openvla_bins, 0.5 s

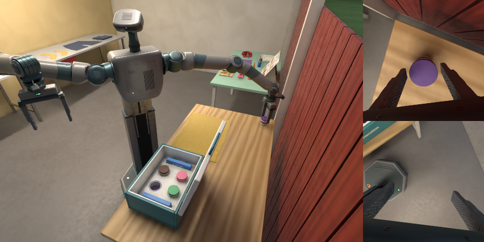R -573 5 899, 1 82 58, -89 27 -36, 128. L 663 -18 1598, 2 81 58, 10 58 -81, 76. Base. Camera 974, -1 -82 -58

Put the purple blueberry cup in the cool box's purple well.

128 128 128 128 128 128 255 128 128 128 128 128 129 61 128 128 128
